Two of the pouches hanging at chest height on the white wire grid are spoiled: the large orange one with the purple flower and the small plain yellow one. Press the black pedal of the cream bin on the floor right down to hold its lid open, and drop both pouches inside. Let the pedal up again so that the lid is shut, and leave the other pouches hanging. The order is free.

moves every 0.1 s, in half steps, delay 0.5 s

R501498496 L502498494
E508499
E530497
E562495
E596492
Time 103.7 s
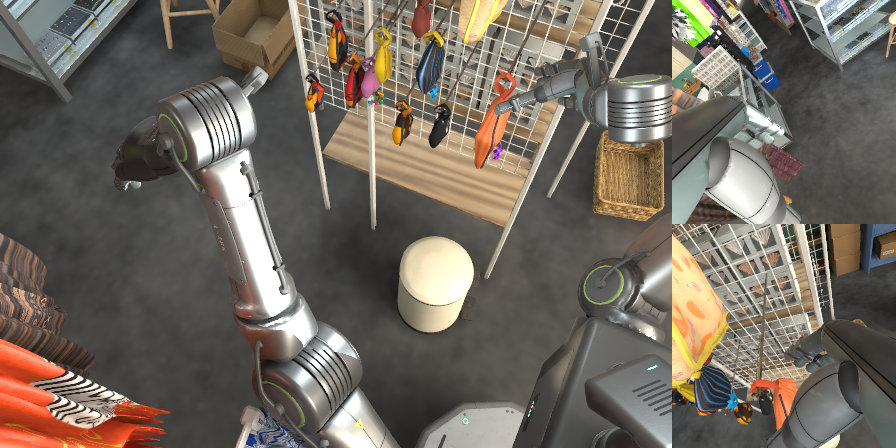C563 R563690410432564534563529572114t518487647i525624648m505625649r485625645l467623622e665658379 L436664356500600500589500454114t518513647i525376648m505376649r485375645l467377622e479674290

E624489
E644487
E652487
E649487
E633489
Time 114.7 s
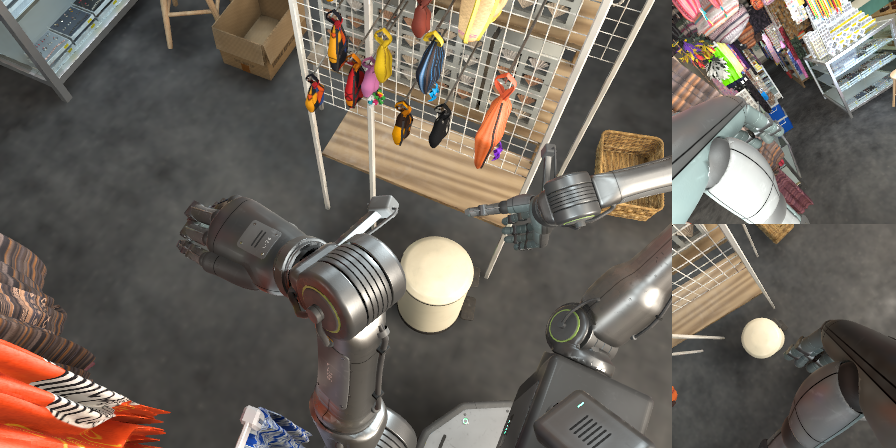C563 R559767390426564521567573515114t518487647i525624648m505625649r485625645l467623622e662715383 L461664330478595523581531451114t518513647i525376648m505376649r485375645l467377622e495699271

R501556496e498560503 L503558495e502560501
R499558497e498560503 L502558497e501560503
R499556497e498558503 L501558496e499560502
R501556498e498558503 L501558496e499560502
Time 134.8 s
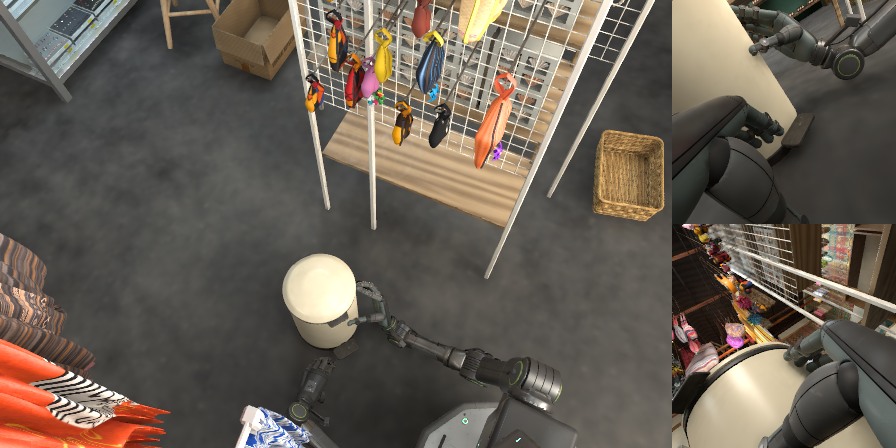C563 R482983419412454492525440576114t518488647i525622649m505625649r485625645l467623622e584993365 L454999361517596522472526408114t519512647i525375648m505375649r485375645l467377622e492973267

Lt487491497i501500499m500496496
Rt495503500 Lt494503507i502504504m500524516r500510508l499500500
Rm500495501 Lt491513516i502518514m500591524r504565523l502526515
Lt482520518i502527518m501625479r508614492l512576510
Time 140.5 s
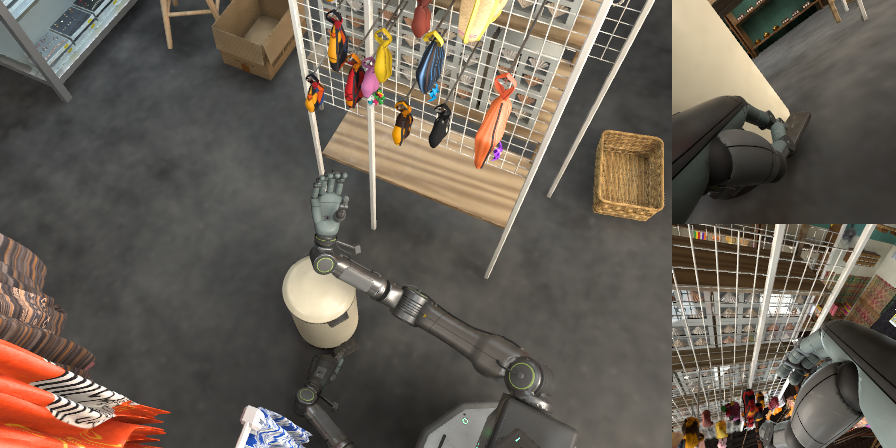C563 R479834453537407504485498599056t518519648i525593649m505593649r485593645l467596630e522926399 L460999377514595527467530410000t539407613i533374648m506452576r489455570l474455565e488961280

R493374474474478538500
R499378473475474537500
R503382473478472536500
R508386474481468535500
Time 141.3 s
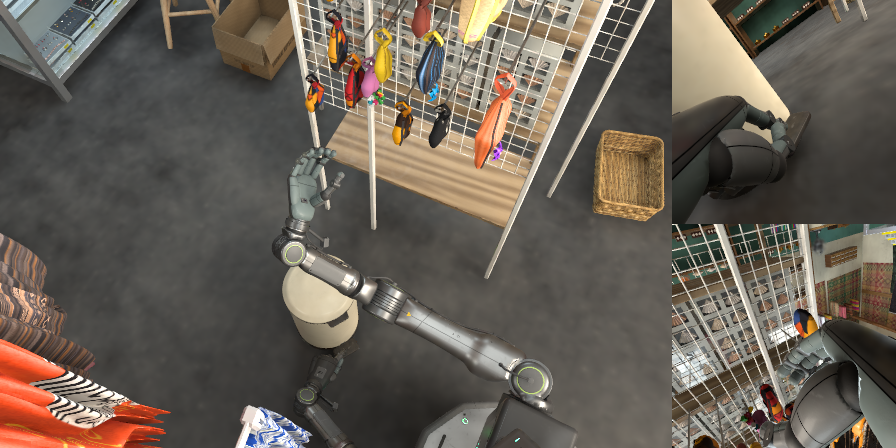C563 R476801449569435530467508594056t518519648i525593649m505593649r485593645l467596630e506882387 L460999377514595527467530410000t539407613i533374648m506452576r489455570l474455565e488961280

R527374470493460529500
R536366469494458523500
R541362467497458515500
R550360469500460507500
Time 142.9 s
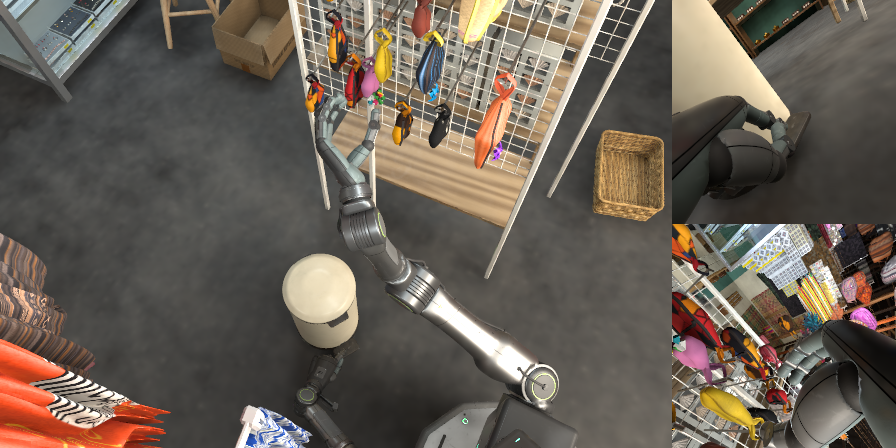C563 R494731436541463583410498543056t518519648i525593649m505593649r485593645l467596630e523824376 L460999377514595527467530410000t539407613i533374648m506452576r489455570l474455565e488961280

hold
R501500496
hold
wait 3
R508494513 L500514500501496506500
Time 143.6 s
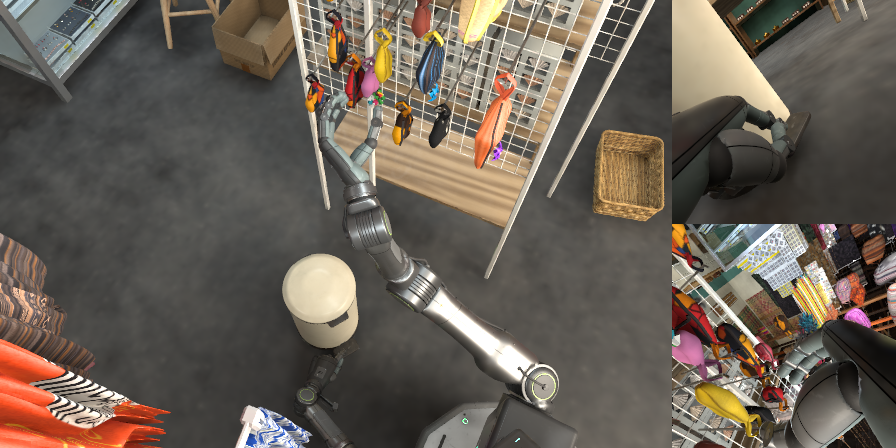C563 R494730436540462584409498542056t518519648i525593649m505593649r485593645l467596630e523825377 L460999377514595527467530410000t539407613i533374648m506452576r489455570l474455565e488961280

R516492530499498502500 L502530501501494510500
R526488554 L503542499499492512500
R534484568499496504500 L506542499498492511500
R538482576499496504500 L505540496497492508500i501496498
R536484579498494506500 L509546494496492507500i500498498
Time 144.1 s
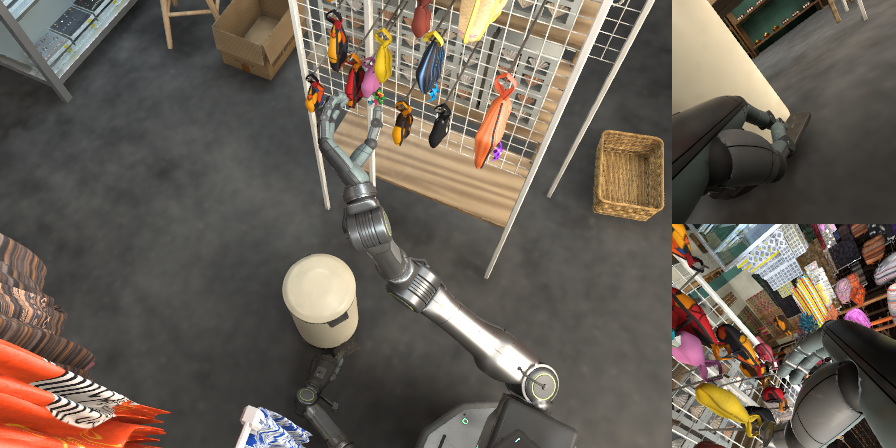C563 R494730436540462584409498542056t518519648i525593649m505593649r485593645l467596630e523825377 L460999377514595527467530410000t539407613i533374648m506452576r489455570l474455565e488961280

R532486577 L509548494494494508500i499499498
R533486573498494506500 L511546495492494509500
R531486562 L509540497489494509500i498505499
R529486551 L509534497i498508500
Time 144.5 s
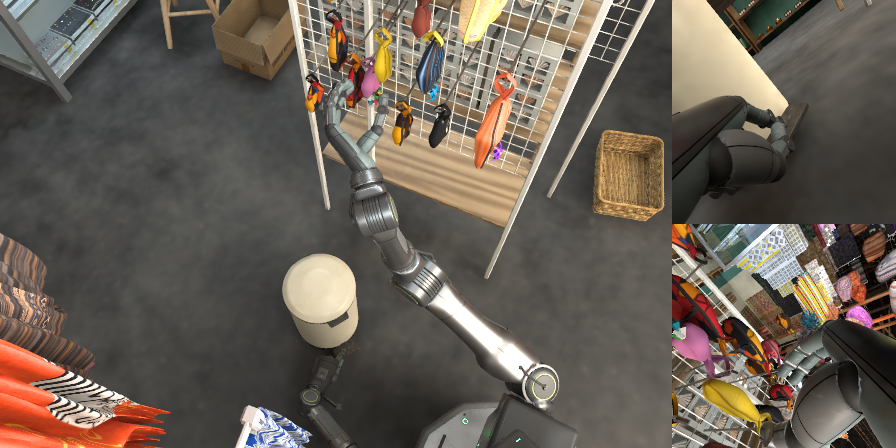C563 R498728444540463584409497541056t518519648i525593649m505593649r485593645l467596630e526823380 L459999377508596528469530410000t539407613i535370646m506452576r489455570l474455565e490962279

R521490541 L507530497i499506501
R514492529 L505524496488498507500i499509503
R508494517 Li500510505
L504514498i500511505
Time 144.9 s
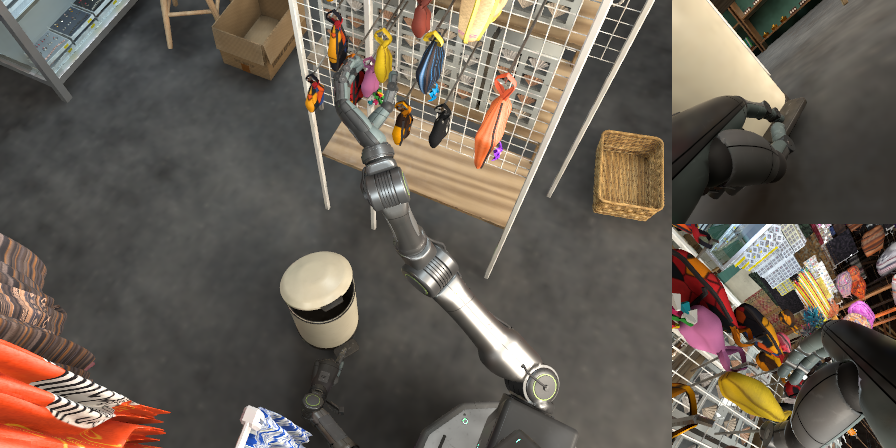C563 R504726458539466586408494539056t518519648i525593649m505593649r485593645l467596630e534819386 L459999376506595531472531409000t539407613i535361640m506452576r489455570l474455565e491964278

Li500512506
R501498498500500500500 L504510498i500513506
Li500513506
Li500513506
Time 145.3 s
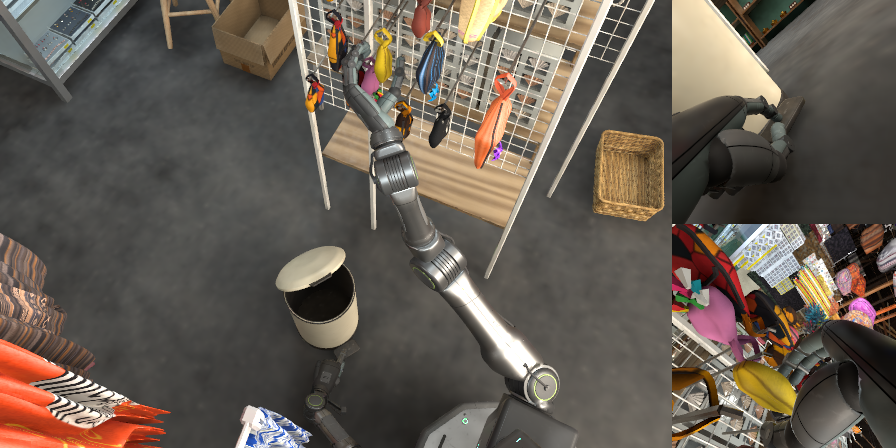C563 R506725464538466586408493538056t518519648i525593649m505593649r485593645l467596630e537817387 L460999376504595530472530409000t539407613i534361638m506452576r489455570l474455565e491964279

hold
Li500513505
Li500513505
Rt500504500i500497500m500497500r500497500l500497500
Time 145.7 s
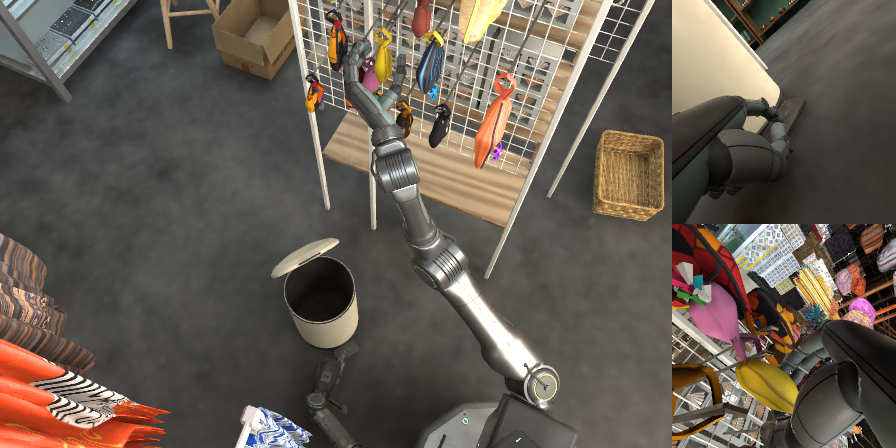C563 R507725464538466586408494538056t518519648i525593649m505593649r485593645l467596630e538817387 L460999376503596528472528408000t539407613i534364640m506452576r489455570l474455565e492964279

Rt500506500i500495500m500495500r500495500l500496500 Li500514506
Rm500495500r500495500l500496500 Li500515506
Rt500505500i500495500m500495500r500495500l500496500 Li500516506
R499498497t500504500i500495500m500495500r500495500l500496500 Li500518506
Rt500504500i500495500m500495500r500495500l500496500 Li499518506
Rt500505500i500495500m500495500r500495500l500495500 Li499518506
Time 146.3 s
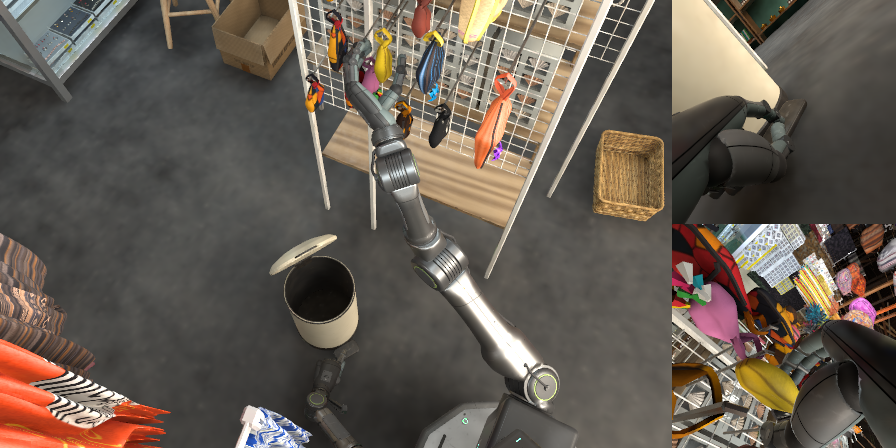C563 R507725464538466586408494538053t518521648i525591649m505591649r485592645l467594630e538817387 L460999377503596528472528408000t539407613i534365642m506452576r489455570l474455565e492964279

Rt500505500i500496500m500495500r500495500l500495500
Rt500505500i500495500m500495500r500495500l500495500
Rt500505500i500495500m500495500r500495500l500495500
Rt500505500i500495500m500495500r500495500l500495500
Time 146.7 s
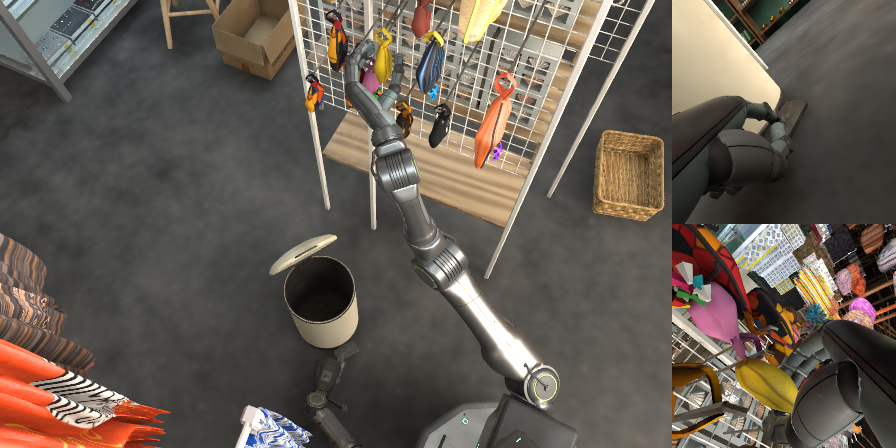C563 R507725464538466586408494538040t518527648i525584649m505584649r485585645l467589630e538816387 L460999377503596529473528408000t539407613i535367644m506452576r489455570l474455565e492964279

Rt500505500i500495500m500495500r500495500l500494500
Rt500505500i500495500m500495500r500495500l500494500
Rt499505500i500495500m500495500r500495500l500494500
Rt499505500i500495500m500495500r500495500l500494500
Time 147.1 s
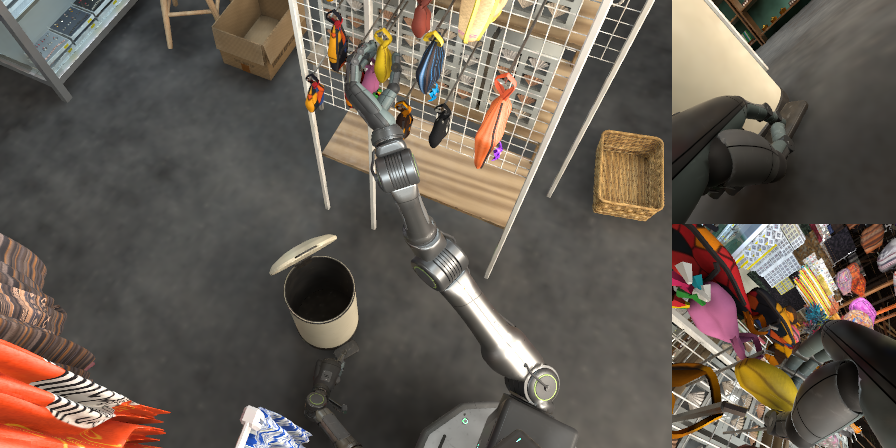C563 R507725464538466586408494538028t518533648i525578649m505578649r485578645l467582630e538816387 L460999377503596529473529408000t539407613i535368644m506452576r489455570l474455565e492964279

Rt500501500i500495500m500500499r500499500l501494500 Li499517505
Rt500500499i500495500m500501499l501494500
Rt500504499i500498500m500499500r500499499
Rt501511497i500498498m500496499
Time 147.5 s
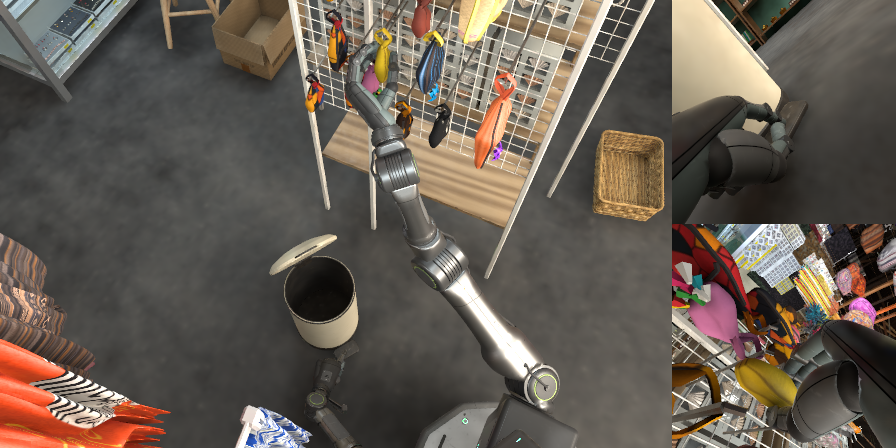C563 R507725464538466586408494538016t518538648i525572649m505572649r485572645l467575630e538816387 L460999377503596529473529408000t539407613i535368644m506452576r489455570l474455565e492964279

Rt501518495i500495497m500495498r500498499
Rt502521494i499492497m500494498
Rt501518494i499491497r501497499 Li499517504
hold
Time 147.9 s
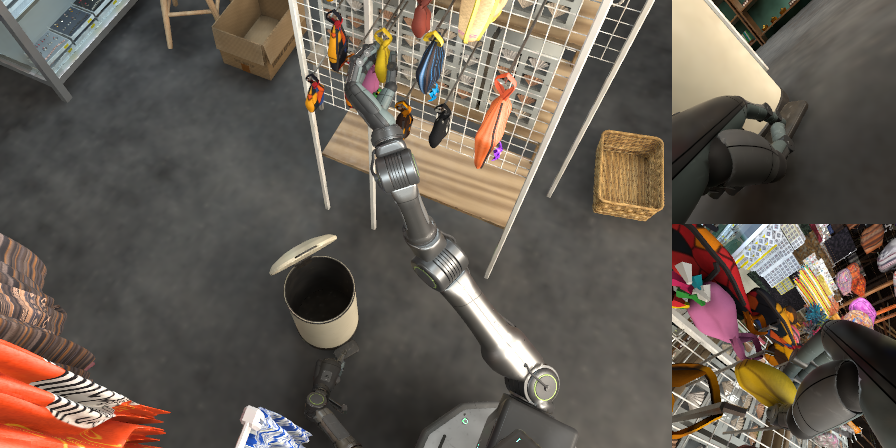C563 R507725464538466586408494538013t518538649i525567650m505571649r485571645l467567630e538816387 L460999377503596529473529408000t539407613i534368644m506452576r489455570l474455565e492964279

Rt501515495m501494497 Li499518504
hold
Li499519505
Li499519505
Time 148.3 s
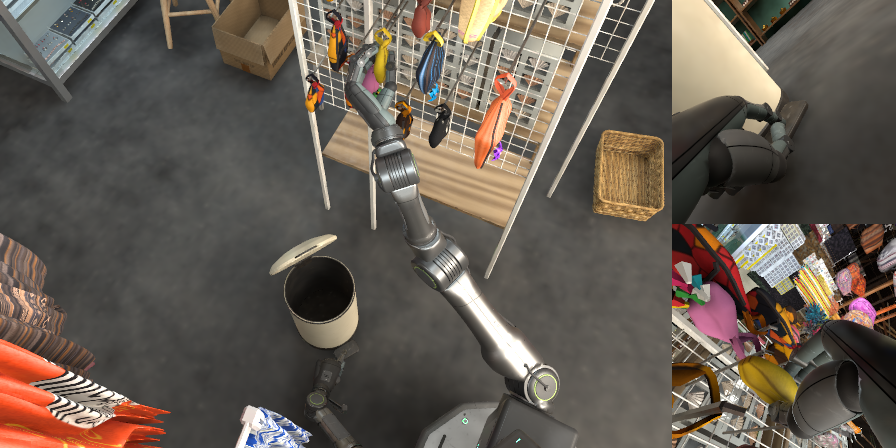C563 R507725464538466586408494538007t518544648i525568649m505570649r485571645l468566630e538816387 L460999377503596529473529408000t539407613i534368644m506452576r489455570l474455565e492964279

Li499520505
R501498498
R499494497 Li499520506
R497488493 Li499521506
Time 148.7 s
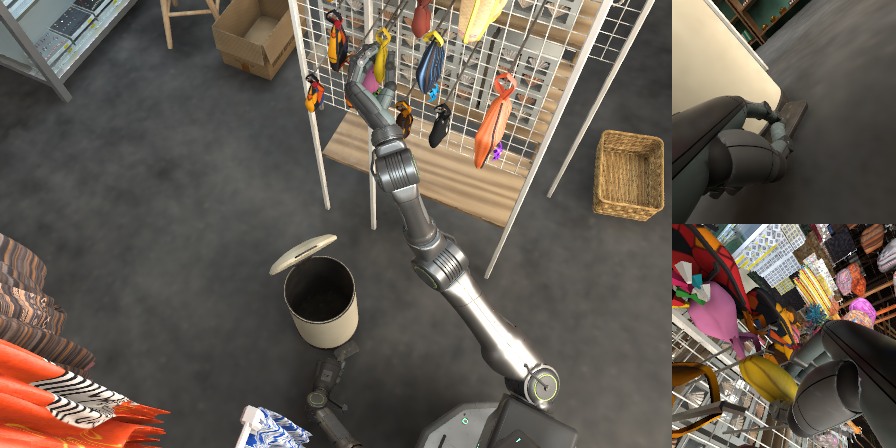C563 R507725464538466586408494538006t518544648i524567649m505569649r486571645l468566630e538816387 L460999377503596529473528408000t539407613i534369644m506452576r489455570l474455565e492964280

R494480484
R489474473 Li499520506
R484476460
R474486449
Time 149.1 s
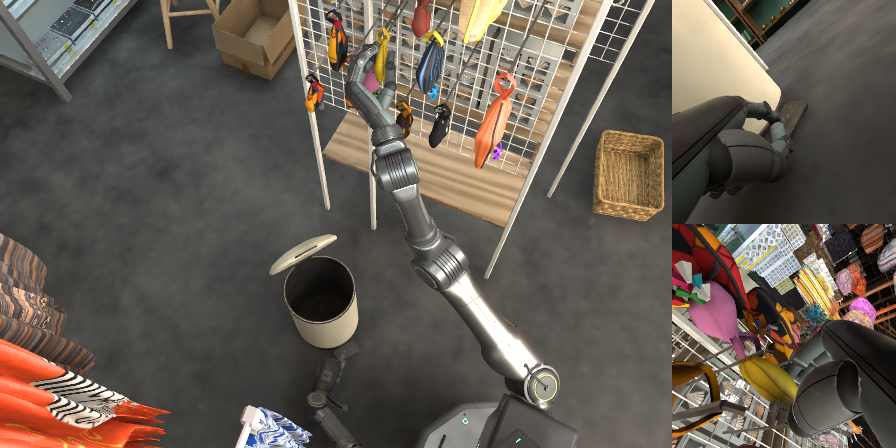C563 R507725464538466586408494538005t518545647i524567649m505569649r486570645l468566630e538816387 L460999377503596529473528408000t539407613i534369644m506452576r489455570l474455565e492964280

R460506434499498502500
R444526426498498503500
R429554433496498507500
R420578444496496509500
